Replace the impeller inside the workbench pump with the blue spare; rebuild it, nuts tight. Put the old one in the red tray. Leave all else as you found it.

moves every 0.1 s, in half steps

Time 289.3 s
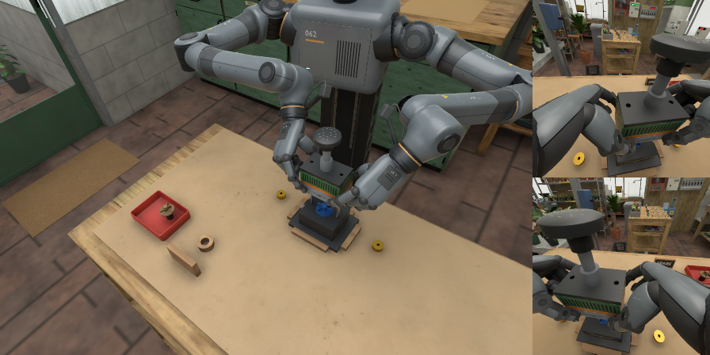C546 R509643381545581463429508431035t516511624i526578625m506545564r486543557e437606474 L524642370450577539553491584035t517490624i526423625m506455564r486458557e639622418

R502504499 L499506503
hold
hold
R502510499501498502500 L500516500501500502500
R502522499 L501530502
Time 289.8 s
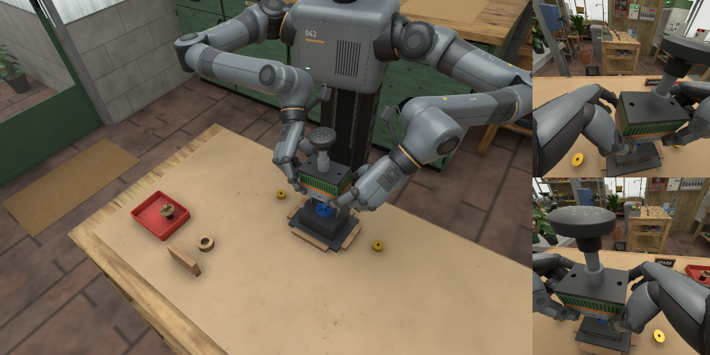C546 R509645381545581463429508430035t516511624i526579625m506545564r486543557e437607474 L524644370449576539553492584035t518491624i526423625m506455564r486458557e639622418

R504528499501500502500t505520498 L501540502503500501500
R504530499501500504500 L500534500503500503500
R503524501 L501528502
R503520501 L501522502
L501512502
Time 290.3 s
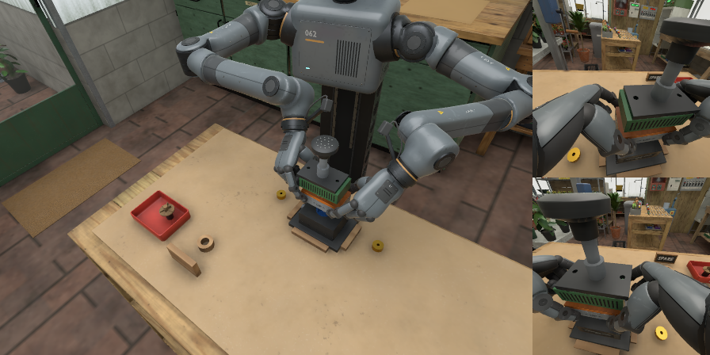C546 R509652381544582464429507430035t517511624i526579625m506545564r486543557e438609474 L524652370448575540553492584035t517491624i526423625m506455564r486458557e640626419

hold
R502500499
hold
R502498499
R502492499 L498494501
R502484499 L499486503
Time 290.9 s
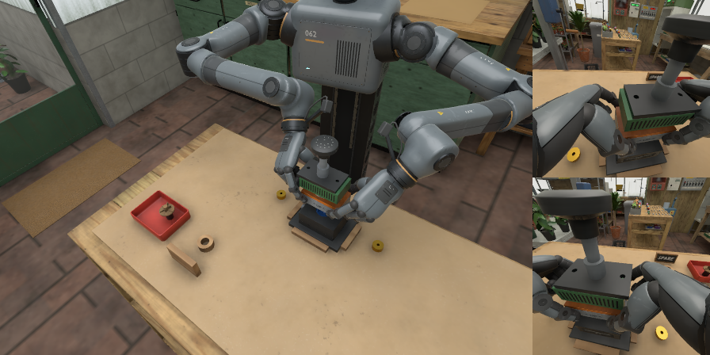C546 R509651381544582464429507430035t517511624i526579625m506545564r486543557e438609474 L524651370448575540553492584035t517491624i526423625m506455564r486458557e640626419

R502480499 L501482502
R502482499 L501482502
R502488499 L500488500
hold
hold
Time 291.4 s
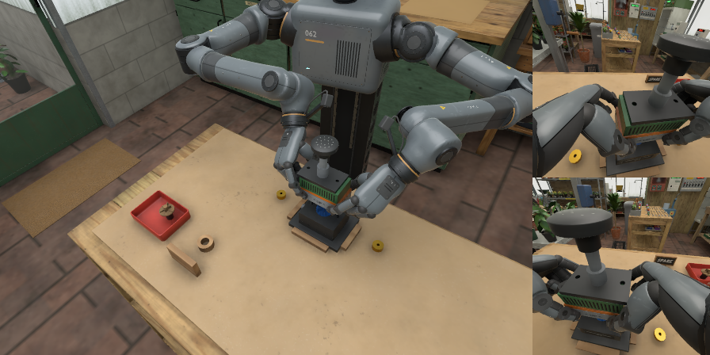C546 R509648381544582464429507430035t517511624i526579625m506545564r486543557e438608474 L524648370448575540553491584035t517491624i526423625m506455564r486458557e639625419

hold
R504498499
R506498498 L502500499
R507500497499500498500 L506500498
R509500494 L507500497
R510500494 L507500497499500498500
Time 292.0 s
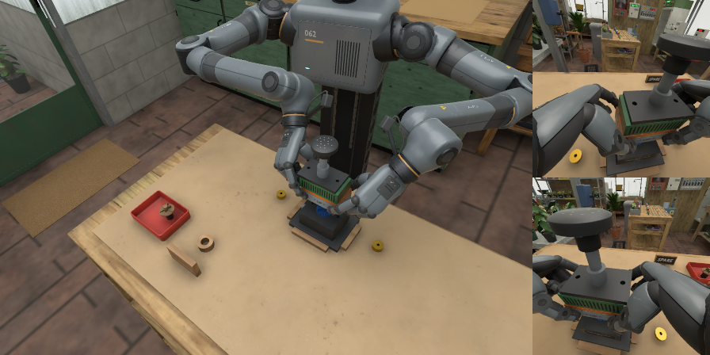C546 R509648381544582464428508431035t516511624i526578625m506545564r486543557e438608473 L525648370448575540553492584035t518491624i526423625m506455564r486458557e640625419

R502498499 L502500499500500500500t502480498
hold
hold
hold
hold
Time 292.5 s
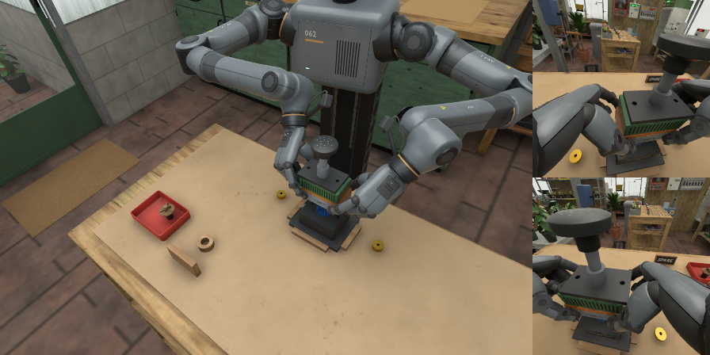C546 R509648381544582464429508430035t516511624i526579625m506545564r486543557e438608474 L525648370448575540553492584035t517491624i526423625m506455564r486458557e640625419

hold
R504494499 L502496499
R504492499 L502494499
hold
hold
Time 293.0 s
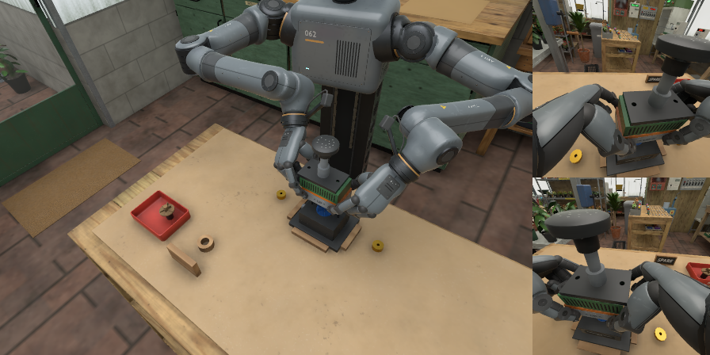C546 R509648381544582464429508430035t516511624i526579625m506545564r486543557e438608474 L525648370448575540553491584035t517491624i526423625m506455564r486458557e640624419

hold
L504498499499498498500
R507496497 L507498497
R509498494499498498500 L509498496
R509498494 L509498496
